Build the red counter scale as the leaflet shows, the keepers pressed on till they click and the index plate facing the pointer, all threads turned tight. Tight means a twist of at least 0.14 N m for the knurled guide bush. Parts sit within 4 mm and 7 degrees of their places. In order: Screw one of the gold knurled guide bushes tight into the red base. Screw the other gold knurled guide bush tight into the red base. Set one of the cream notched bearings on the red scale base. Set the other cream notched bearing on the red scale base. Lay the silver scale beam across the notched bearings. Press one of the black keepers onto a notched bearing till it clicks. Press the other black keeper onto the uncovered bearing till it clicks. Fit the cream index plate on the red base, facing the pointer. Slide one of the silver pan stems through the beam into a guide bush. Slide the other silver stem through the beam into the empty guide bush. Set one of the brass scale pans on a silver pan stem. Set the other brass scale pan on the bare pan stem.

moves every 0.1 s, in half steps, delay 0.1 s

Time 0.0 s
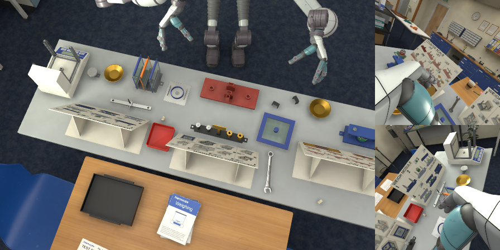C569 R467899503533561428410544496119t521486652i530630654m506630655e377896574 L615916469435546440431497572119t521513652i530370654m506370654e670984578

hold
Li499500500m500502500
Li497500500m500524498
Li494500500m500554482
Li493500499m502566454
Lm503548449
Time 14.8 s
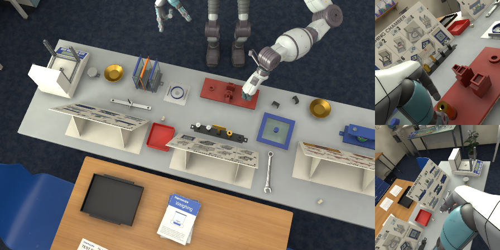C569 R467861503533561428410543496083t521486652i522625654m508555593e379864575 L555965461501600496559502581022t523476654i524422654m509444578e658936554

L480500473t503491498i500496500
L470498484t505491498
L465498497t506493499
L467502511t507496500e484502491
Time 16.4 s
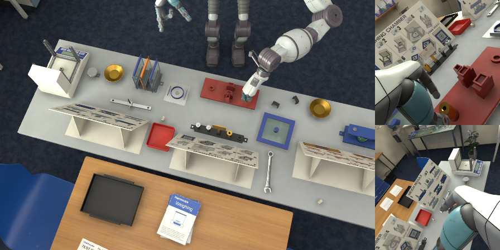C569 R467861503533561428410543496083t521486652i522625654m508555593e379864575 L554965459501600496559503581027t522478654i524418655m509444578e657935553

L472498480t498487498
L467498494t503489499
L470500508t506492499
L473502517t507497500
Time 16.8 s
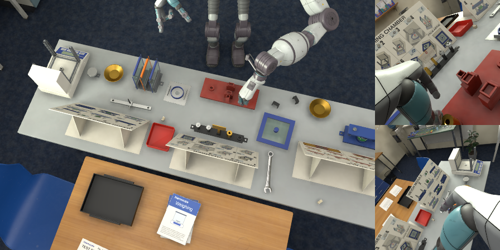C569 R467862503533561428410543496083t521486652i522625654m508555593e379864575 L549965456501600496559503581012t516463652i524418655m509444578e653936549

L483504524t507501501
L495504528t506504501
L509504529t504505501
L520502524t502508502
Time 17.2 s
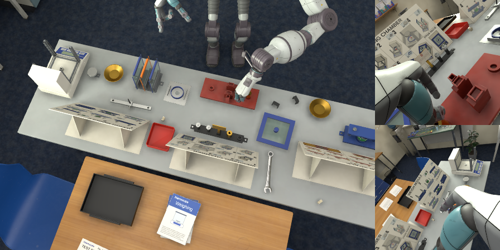C569 R467862503533561428410544496083t521486652i522625654m508555593e379864575 L546965461501600496559503581008t525460651i524418655m509444578e652937550

L528500513t499509502e527490514
L533502499t497509502
L532502486t494509501
L527502475t491506501
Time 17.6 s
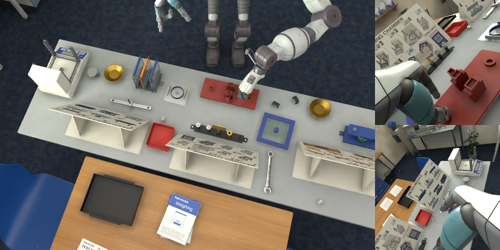C569 R466862503533561428410544496083t521486652i522625654m508555593e379864576 L551965464501600496559503581017t532468653i524418655m509444578e656936553

L517502466t489501500
L505500462t489494499
L489498467t492489498
L475498477t497487498
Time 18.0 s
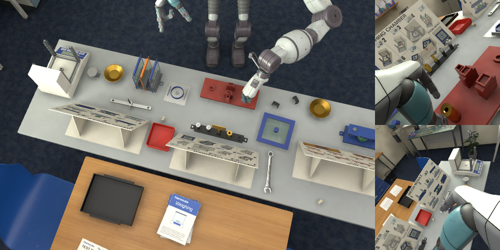C569 R467862503533561428410543496083t521486652i522625654m508555593e379864575 L554965458501600496559502581026t519477654i524418655m509444578e657935552

L467498491t502489499
L468500504t505491499
L471502516t508494500
L480504525t508499500
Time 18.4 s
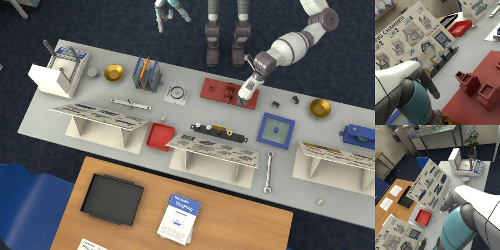C569 R467862503533561428410543496083t521486652i522625654m508555593e379864575 L548965457501600496559503581011t516462651i524418655m509444578e652936549

L494504530t508503501
L505502531t506506501
L518502523t504508502
L527502514t501509502
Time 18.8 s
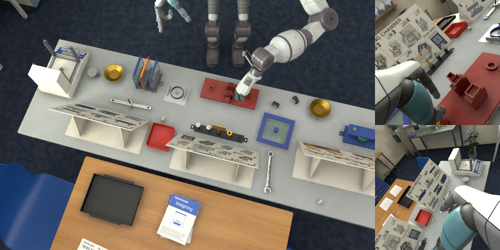C569 R466862503533561428410544496083t521486652i522625654m508555593e379864576 L547965463501600495559503581008t527460651i524418655m509444578e653938551

L530502502t498510502
L531502490t495509502
L528500478t492507501
L520500468t490503500
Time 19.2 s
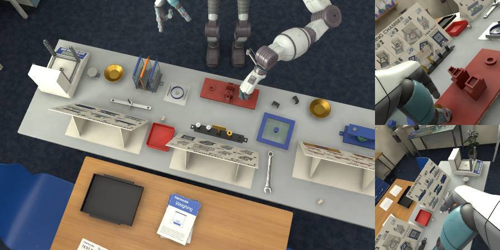C569 R466862503533561428410544496083t521486652i522625654m508555593e379864576 L552966463501600496559503581021t532472654i524418655m509444578e657937554

L507500463t489496499e493488483
L491500464t490490499
L477498474t495487498
L468498487t500487498
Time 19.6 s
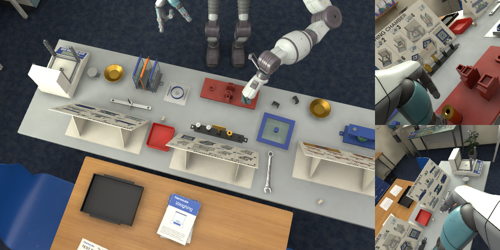C569 R467862503533561428410543496083t521486652i522625654m508555593e379864575 L553966457501600496559502581024t517476654i524418655m509444578e656935552

L467498501t504489498
L471500514t507492499
L478502524t508497500
L489504529t508501501
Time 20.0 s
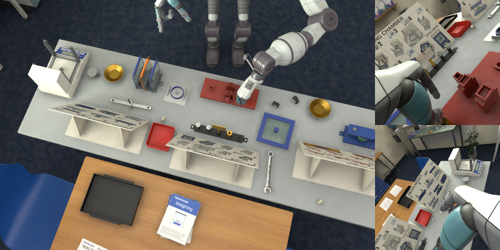C569 R467862503533561428410543496083t521486652i522625654m508555593e379864575 L547965457501600496559503581009t518460651i524418655m509444578e652936549

L501504530t507505502
L513504526t505507502
L526502516t502509503
L532500503t499509502
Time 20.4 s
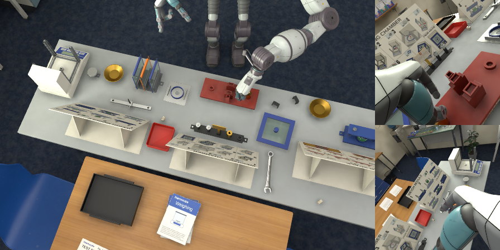C569 R467862503533561428410544496083t521486652i522625654m508555593e379864575 L548966464501600495559503581009t528461652i524418655m509444578e654937552

L533500492t496509502
L528500481t492507501
L522500469t491504501
L511502464t490498499
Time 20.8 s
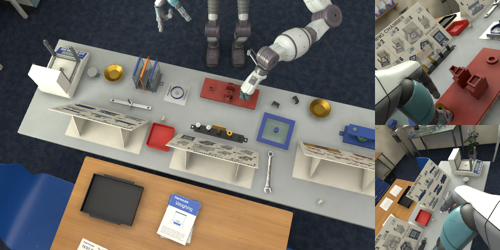C569 R467862503533561428410544496083t521486652i522625654m508555593e379864575 L553966462501600496559503581025t531476654i524418655m509444578e657936554

L496502465t489491498
L479500470t492486498
L468498482t497485498
L465498497t503487498
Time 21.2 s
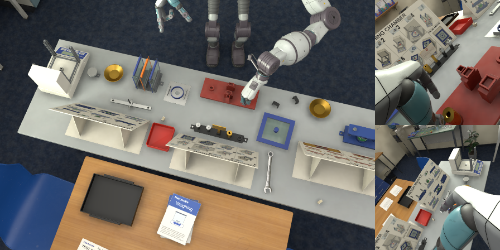C569 R467862502533561428410543496083t521486652i522625654m508555593e379864575 L552966456501600496559502581022t515473653i524418655m509444578e655936551

L469500512t506491499
L475502521t508496500
L487502528t508500501e505502506
L501502530t506503501
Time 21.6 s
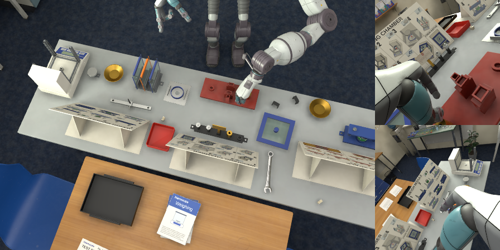C569 R467862503533561428410543496083t521486652i522625654m508555593e379864575 L546966459501600496559503581008t520459651i524418655m509444578e651937549

L514502525t504505501
L522502518t501507501
L530500506t499509501
L536500498t496510502
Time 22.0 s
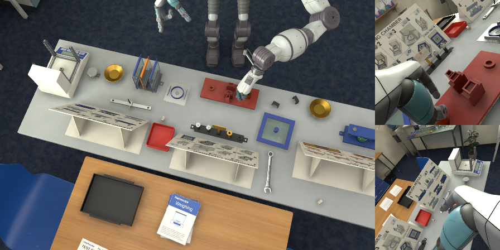C569 R466862503533561428410544496083t521486652i522625654m508555593e379864576 L549966464501600495559503581009t529460651i524418655m509444578e655937552

L532504503t492511502
L531506512t489513503
L524504507t488511502
Lt493503500i499499500m500501502
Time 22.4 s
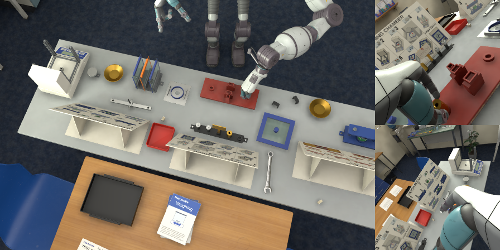C569 R467862503533561428410544496083t521486652i522625654m508555593e379864575 L555967466501600495558503581019t524470653i524418655m509444578e659937556

Lt498497500m500501506
Lt500495500m500501506
Lm500500507
Lm500500503
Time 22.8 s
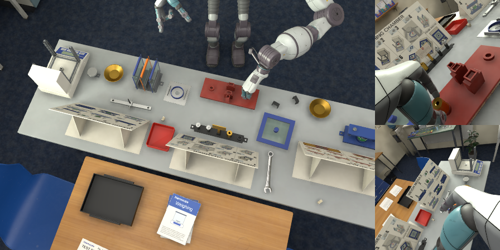C569 R467862503533561428410544496083t521486652i522625654m508555593e379864575 L554967466501600496559503581017t521469653i523417655m509446584e660936556

Lt500497500i500502500m500500508
L499502502t500495500i500504500
Lt500495500
Lt500495500i500504500
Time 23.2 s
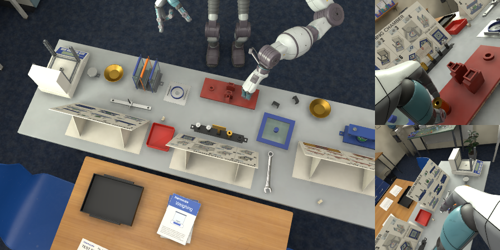C569 R467862503533561428410543496083t521486652i522625654m508555593e379864575 L555967466501600496559503581012t521465653i523419655m509446592e660936556

Lt500495499i500504499
Lt501485496i502513496m500500497
Lt503476492i504522492m500501496
L500500500500506500500t503474491i504525491
L500498500500514500500t503473490i504525491m500500496
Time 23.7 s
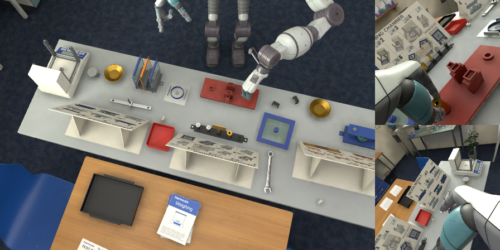C569 R467862503533561428410543496083t521486652i522625654m508555593e379864575 L554967466501600496559503580008t521462653i524421654m509446589e660936557

L498498499500526500500t503474491m500500496
L498498499500538500500m500500496
L500498500500544500500m500500496
L499498502502546501500
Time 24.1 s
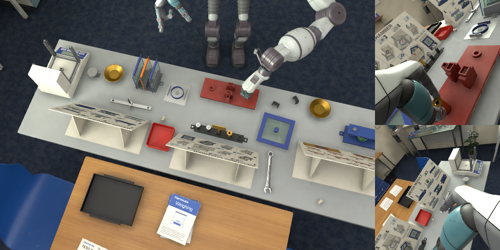C569 R467862503533561428410543496083t521486652i522625654m508555593e379864575 L555967466501600495576503565007t524462653i523422654m509446585e662934556

L497498500502546501500m500500496
L497498500502548501500
L497498500502540501500t497474491m500499497
L497498500502528501500
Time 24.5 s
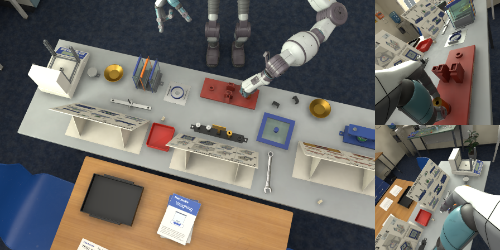C569 R467862503533561428410543496083t521486652i522625654m508555593e379864575 L555967466499600495593503536007t526462653i523422654m509446581e662930553

L499500502500488500500
hold
hold
hold
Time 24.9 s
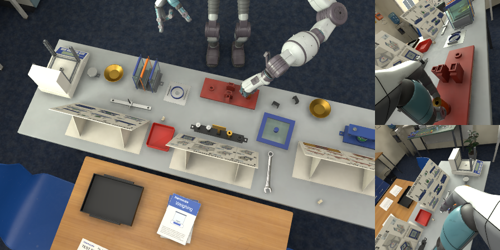C569 R467862503533561428410543496083t521486652i522625654m508555593e379864575 L555967466499600495592503539008t524462653i523422654m509445579e662930552

hold
L500500500500508500500
L500498500500518500500
L500498500500530500500
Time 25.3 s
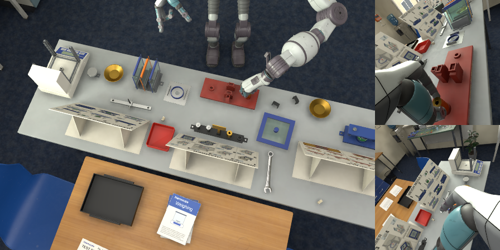C569 R467862503533561428410543496083t521486652i522625654m508555593e379864575 L555967466499600495594503535008t525462653i523422654m509445579e661930552

L500500500500538500500t496475491i504525491m500499499
L500500500500542500500
L499498502501542498500
L499500502501534498500
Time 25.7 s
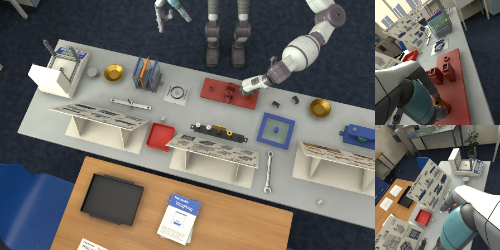C569 R467862503533561428410543496083t521486652i522625654m508555593e379864575 L555967466498600495600503508008t527461653i523422654m509444578e659929549

L501500496500524500500
L501498496500514500500t493475491
hold
hold
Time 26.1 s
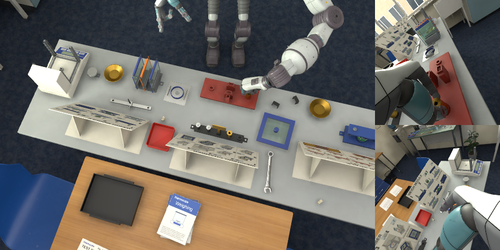C569 R467862503533561428410543496083t521486652i522625654m508555593e379864575 L555967466497600495600503493007t527461653i523422654m509444578e656928546

L499500494t495482494i503519493
Lt497494498i501507498
Lt500501500i500499500
L501496496
L500482497t499500500i500499500
L500468497t498500500
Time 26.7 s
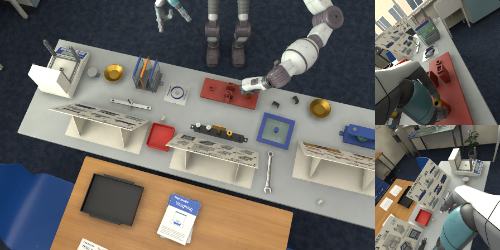C569 R467862503533561428410543496083t521486652i522625654m508555593e379864575 L554967466497600495600502492010t528463653i523421654m509444578e655928545

L500462500t498502500i499498500
L500466500t497507500i499493500m500501504
L500480500t497511500i499490500m500502508
Lt496509500i499491500m500502509
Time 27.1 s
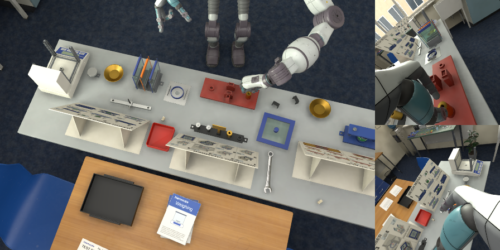C569 R467862503533561428410543496083t521486652i522625654m508555593e379864575 L554960466497600495600502492014t526466653i523418654m509444579e656925544

Lm500501509
Lm500500506
R498502499 L500498497t499501500m500499504
R489514487499496504500e492496519 L493490485503492500500t499501500
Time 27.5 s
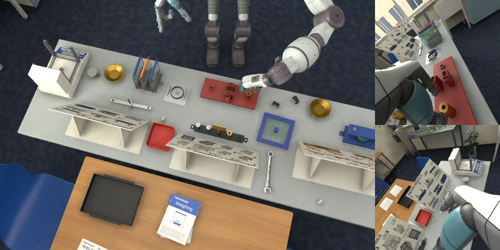C569 R467862503533561428410543496083t521486652i522625654m508555593e379864575 L554959466497600495600502493026t523474653i522409654m509446590e656925544

R479530470496494509500e484496533 L485482470503484500500
R465552453492490514500e477512545 L473470449501474498500m499500501
R454572437490484520500 L462464429501464498500e463478462
R443582428488482523500 L452462412500456500500m500500501e451474455
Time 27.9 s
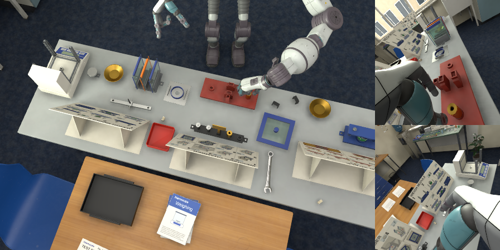C569 R463868497532561428408537491083t521486652i522625654m508555593e376864581 L552956459498600497600502504027t522475653i522409654m509446592e652924540

R441588424487482525500 L449472402501452498500e440476453
R441590424485482524500 L447482398501448498500
R443588425484480523500 L447484396500446500500
R445584429484482523500 L447496396500446500500
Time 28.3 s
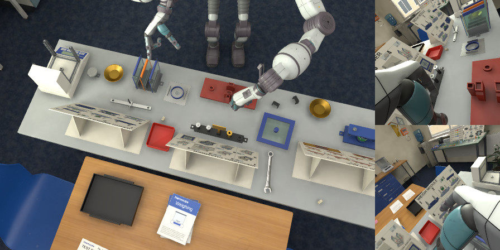C569 R451886480531561427405519476083t521486652i522625654m508555593e372872592 L541949439500600499592500539027t522475653i522409654m509446593e639918529

R449576437483484520500 L449510400498448499500
R462560451487488515500 L457532415498456499500
R474540467491492509500 L468550435498468499500
R489518485495496504500 L484560464496482499500
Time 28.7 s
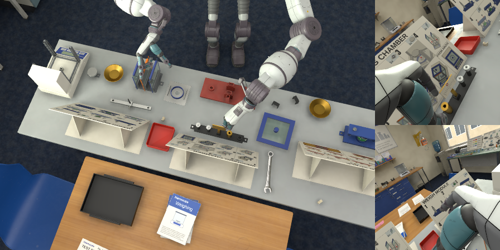C569 R441902466531559425407503463083t521486652i522625654m508555593e370878598 L530951418500600502572499569027t522475653i522409654m509446593e620915521

L497558488496492499500e491518506
L503552500
L503540502
L500526503
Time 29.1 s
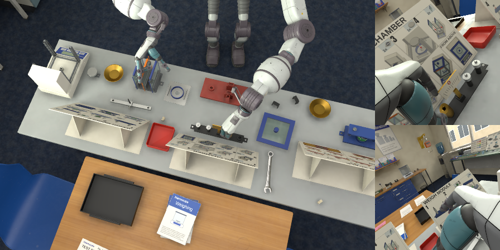C569 R439904464532558425408500461083t521486652i522625654m508555593e370878599 L528963413500600501566499575027t522475653i522409654m509446593e615918521

R498502499
hold
L500500500
L500504500t500498500i500501500
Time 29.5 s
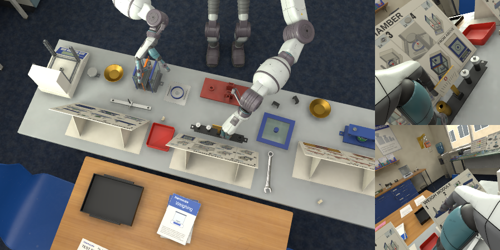C569 R439905464532558425408500461083t521486652i522625654m508555593e370878599 L527966414500600501566500575027t522475653i522409654m509446593e615920522

L500514500t500499500
L500524500t500493499i501506499m500500498
L500528500t500499500i500501500m499500500
L500526500t500499500i500501500
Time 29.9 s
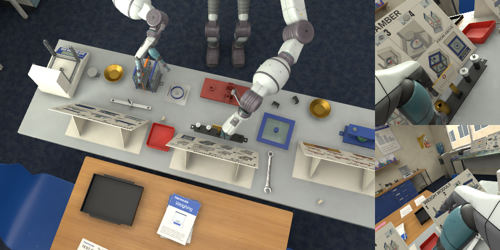C569 R439905464532558425408500461083t521486652i522625654m508555593e370878599 L527969414500600501566500575025t522473653i522410654m509446593e615921522

L502516501t500493499i500507499m500500498
Lt500501500i500500501m500500501
Lt500498500i500502500m501500500
Lt499504501i499497501m500500502
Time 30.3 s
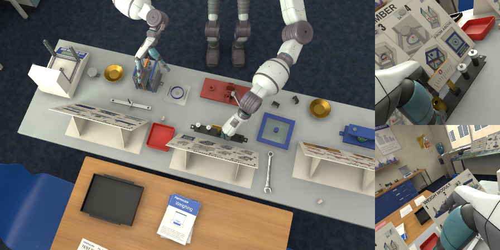C569 R439905464532558425408500461083t521486652i522625654m508555593e370878599 L528972414500600501566500575017t522468653i523415654m508446591e614922523

Lt500500501i500501500
Lt500497500i501505500
Lt500492500i501509500
Lt500490500i501511500
Lt500497499i500502499
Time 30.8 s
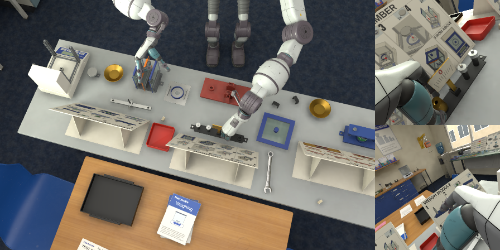C569 R439905464532558425408500461083t521486652i522625654m508555593e370878599 L528972414500600501566500575015t522467653i523418655m508446593e614922523

Lt501494498i501506498m500500497
Lt501487496i502512496m500501496
Lt501483495i502516495
Lm500500496
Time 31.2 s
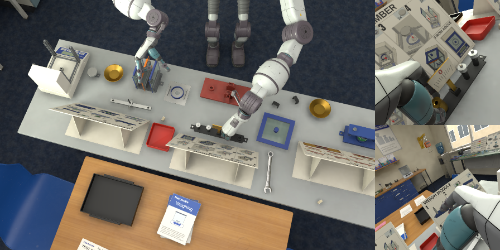C569 R439905464532558425408500461083t521486652i522625654m508555593e370878599 L528972414500600501566500575009t522463653i523421654m508446591e614922523

Lt502483495i503517495m500500496
Lm500500496
Lm500500496
hold
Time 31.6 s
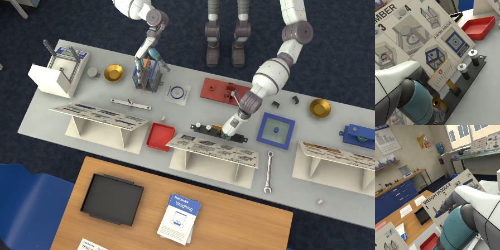C569 R439905464532558425408500461083t521486652i522625654m508555593e370878599 L528972414500600501566500575008t521462652i524421654m509446586e614922523

L500496500m500500496
L500480500
L500460500m500499497
L501434498
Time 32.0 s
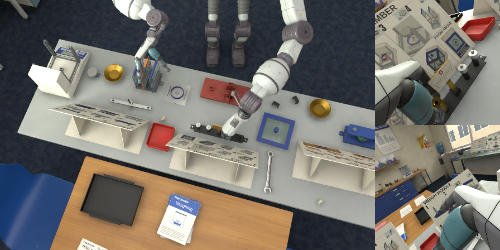C569 R439905464532558425408500461083t521486652i522625654m508555593e370878599 L528971414500600501566500575008t521462652i524421654m509446581e614922523

L500416500
L498406499i502516495m500499498e510456483
L498406499e507452483
L500406500e504456483
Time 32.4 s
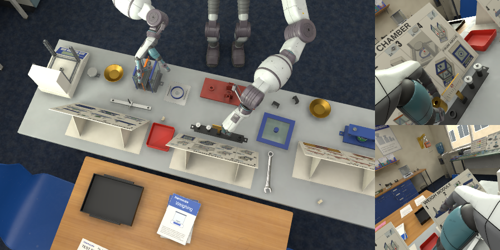C569 R439905464532558425408500461083t521486652i522625654m508555593e370878599 L528954413500600500566500575009t521462652i524421654m509445580e616915520

L497412505500498500500e505462486
L486448537500486500500
L476484571500474500500
L471518595501466498500
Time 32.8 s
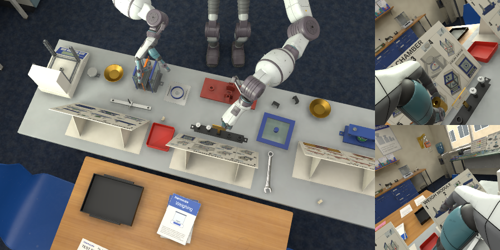C569 R439905464532557425408500461083t521486652i522625654m508555593e370878599 L526937416500600500562500578009t521462652i524421654m509444578e619908518

L467532602501462498500t504483495
L465542605501460498500
L463544607501460498500
L463542607501460498500e488546521
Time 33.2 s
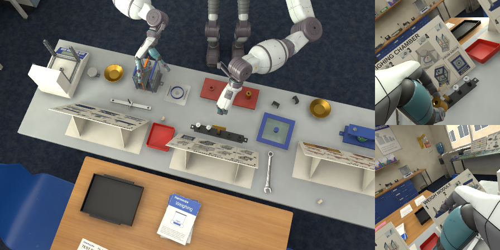C569 R439905464532558425408500461083t521486652i522625654m508555593e370878599 L520943438500600500539500592009t522462652i524421654m509444578e624919524

L462542608501460498500e477544518
L464540609501460498500e466548517
L465542608501460498500e458550517
L466538596501462498500e452546515
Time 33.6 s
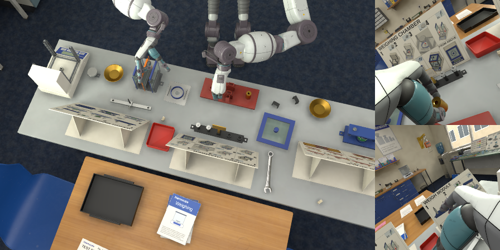C569 R439905464532558425408500461083t521486652i522625654m508555593e370878599 L513952462499600500509500600009t522462652i524421654m509444578e620929529

L470536584502468497500e452542515
L481536555502480497500e467532516
L493536524502490497500e485520511
L498524506
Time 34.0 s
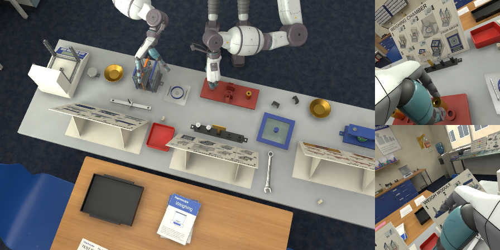C569 R439905464532558425408500461083t521486652i522625654m508555593e370878599 L507960479499600500486500599009t522462652i524421654m509444578e612939532

hold
hold
hold
L499504502
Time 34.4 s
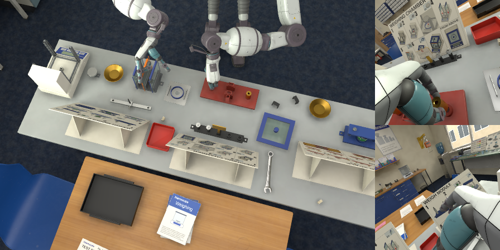C569 R439905464532558425408500461083t521486652i522625654m508555593e370878599 L507963480500600501485499599009t522462652i524421654m509444578e611940533

L499510502
L500512500
L500510500497500500500
L500508500
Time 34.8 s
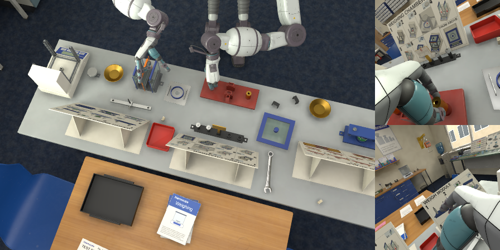C569 R439905464532558425408500461083t521486652i522625654m508555593e370878599 L506965480500600501485499599009t522462652i524421654m509444578e611941534

hold
L500500500
L499500502
hold
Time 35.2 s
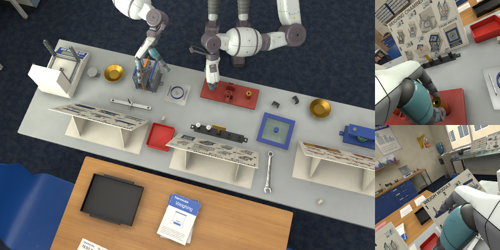C569 R439905464532558425408500461083t521486652i522625654m508555593e370878599 L506966480500600500485500599009t522462652i524421654m509444578e611941534

L502500501
hold
L501500498
L498500499
